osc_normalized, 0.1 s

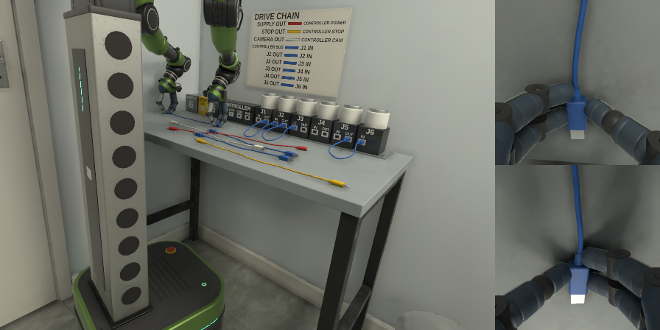R 327 76 836, 0 -5 -100, 99 17 -1, 8, tips 0 -13 144, 12 12 146, -12 13 147. L 269 398 836, -1 4 -100, -98 -18 0, 8, tips 0 13 144, 12 -11 145, -12 -13 146. Base. Camera -381 -884 1062, 65 69 -32, 74 -66 8

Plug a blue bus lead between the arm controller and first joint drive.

[0.001, 0.001, 0.100, 0.000, 0.000, 0.000, 1.00, 0.000, 0.000, 0.000, 0.000, 0.000, 0.000, 0.000, 0.000, 0.000, 0.003, -0.018, 0.092, 0.010, -0.017, 0.000, 1.00, 0.000, 0.000, 0.000, 0.000, 0.000, 0.000, 0.000, 0.000, 0.000, 0.000, 0.000, 0.000]
